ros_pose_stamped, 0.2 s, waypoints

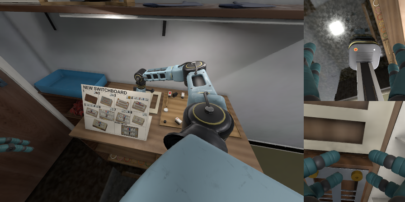R 483 -459 72, 8 3 -100, -50 87 -1, 35, tips 18 -26 110, 19 26 110, -19 25 110, -19 -25 110. L 522 142 271, 0 0 -100, 0 -100 0, 112, tips 19 66 131, 19 -66 131, -19 -66 131, -19 66 131. Base. Head -54 46. Camera 101 -67 625, 40 -57 -72, -81 -58 0
right_pose: {position: {x: 0.4835, y: -0.4589, z: 0.0718}, orientation: {x: -0.256, y: 0.966, z: 0.006, w: 0.044}}
right_gripper: {position: 0.0353}
right_thumb: {thumb_x: 0.0184, thumb_y: -0.0257, thumb_z: 0.1100}
right_index: {index_x: 0.0186, index_y: 0.0258, index_z: 0.1105}
right_middle: {middle_x: -0.0186, middle_y: 0.0246, middle_z: 0.1095}
right_ring: {ring_x: -0.0186, ring_y: -0.0250, ring_z: 0.1097}
left_pose: {position: {x: 0.5222, y: 0.1418, z: 0.2715}, orientation: {x: -1.000, y: 0.000, z: 0.001, w: 0.000}}
left_gripper: {position: 0.1117}
left_thumb: {thumb_x: 0.0186, thumb_y: 0.0661, thumb_z: 0.1310}
left_index: {index_x: 0.0186, index_y: -0.0661, index_z: 0.1310}
left_middle: {middle_x: -0.0186, middle_y: -0.0661, middle_z: 0.1310}
left_ring: {ring_x: -0.0186, ring_y: 0.0661, ring_z: 0.1310}
base: {forward: 0.0000, left: 0.0000, turn_left: 0.000}
head: {pan: -0.949, tilt: 0.799}

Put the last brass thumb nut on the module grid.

right_pose: {position: {x: 0.3596, y: -0.5281, z: 0.0759}, orientation: {x: -0.342, y: 0.939, z: 0.013, w: 0.036}}
right_gripper: {position: 0.0337}
right_thumb: {thumb_x: 0.0184, thumb_y: -0.0251, thumb_z: 0.1098}
right_index: {index_x: 0.0186, index_y: 0.0257, index_z: 0.1103}
right_middle: {middle_x: -0.0186, middle_y: 0.0239, middle_z: 0.1087}
right_ring: {ring_x: -0.0186, ring_y: -0.0252, ring_z: 0.1098}
left_pose: {position: {x: 0.5226, y: 0.1417, z: 0.2710}, orientation: {x: -1.000, y: 0.000, z: 0.000, w: 0.000}}
base: {forward: 0.0001, left: 0.0000, turn_left: 0.000}
head: {pan: -0.946, tilt: 0.799}
